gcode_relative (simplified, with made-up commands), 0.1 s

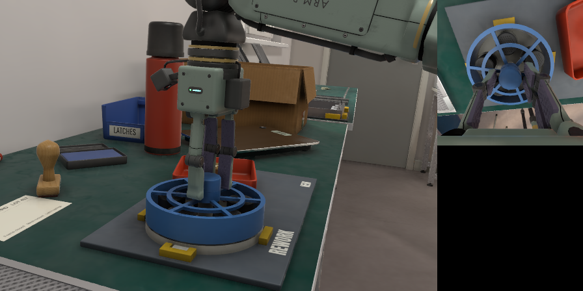R 578 371 76, 0 0 -100, 12 -99 0, 47. Camera 285 819 247, 51 -83 -23, -84 -54 6

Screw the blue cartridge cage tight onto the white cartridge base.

G91 G1 X0.0 Y0.0 Z0.0 A0.0 B-0.1 C11.2 S46.9
